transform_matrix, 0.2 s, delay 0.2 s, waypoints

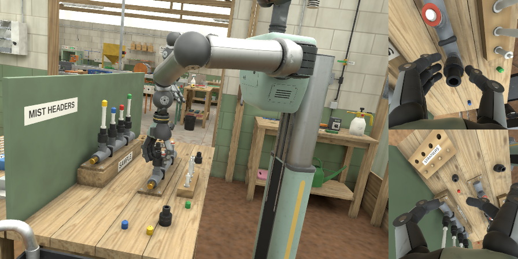R 436 -401 282, 0 0 -100, -78 62 0, 47, tips 0 -33 129, 23 103 129, 0 31 130, -23 103 129. L 466 52 114, -1 0 -100, -78 63 0, 47, tips 0 33 145, 23 -31 146, 0 -31 147, -23 -30 146. Base. Camera 512 1092 483, -16 -96 -22, -98 14 12
right matrix: -0.623 -0.782 0.004 0.436 -0.782 0.623 0.002 -0.401 -0.004 -0.002 -1.000 0.282; gripper: 0.047; thumb: 0.000 -0.033 0.129; index: 0.023 0.103 0.129; middle: 0.000 0.031 0.130; ring: -0.023 0.103 0.129
left matrix: -0.625 -0.781 -0.008 0.466 -0.781 0.625 -0.003 0.052 0.008 0.004 -1.000 0.114; gripper: 0.047; thumb: 0.000 0.033 0.145; index: 0.023 -0.031 0.146; middle: 0.000 -0.031 0.147; ring: -0.023 -0.030 0.146
base: 0.000 0.000 0.000

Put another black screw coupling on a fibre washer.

right matrix: -0.623 -0.783 0.005 0.436 -0.783 0.623 0.003 -0.402 -0.005 -0.002 -1.000 0.283; ring: -0.023 0.104 0.128
left matrix: -0.214 -0.977 -0.006 0.465 -0.977 0.214 -0.004 0.052 0.005 0.005 -1.000 0.115; gripper: 0.046; ring: -0.023 -0.031 0.146
